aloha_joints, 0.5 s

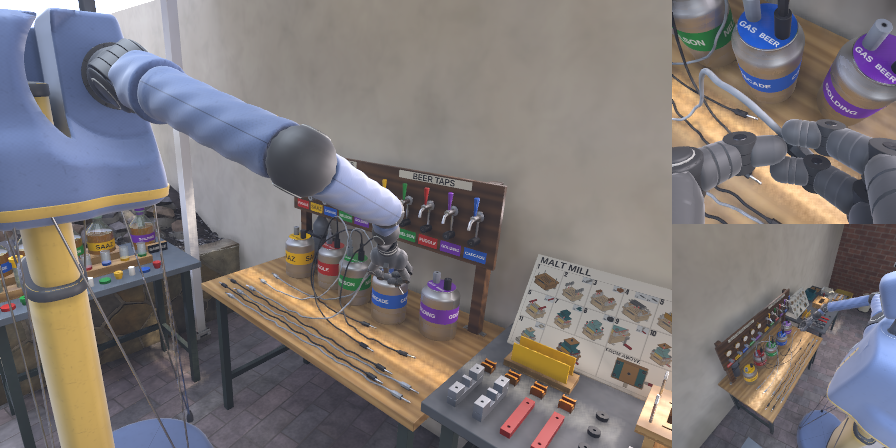R joints 37 75 -65 101 -31 -6 158, 724 -517 257, 49 32 -81, 55 -84 0, 0, tips 0 -9 159, 15 7 161, -15 0 156. Torso joints 938. Base. Camera -210 -1355 845, 61 73 -31, 77 -63 2
[0.644, 1.314, -1.133, 1.755, -0.536, -0.097, 2.766, 0.00, 0.000, -0.009, 0.159, 0.015, 0.007, 0.161, -0.015, 0.000, 0.156, 0.938, 0.000, 0.000, 0.000]

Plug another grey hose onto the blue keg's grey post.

[0.465, 1.293, -1.156, 1.993, 0.139, -0.523, 2.879, 0.00, 0.000, 0.013, 0.142, 0.015, -0.016, 0.147, -0.015, -0.010, 0.149, 0.937, 0.000, 0.000, 0.000]
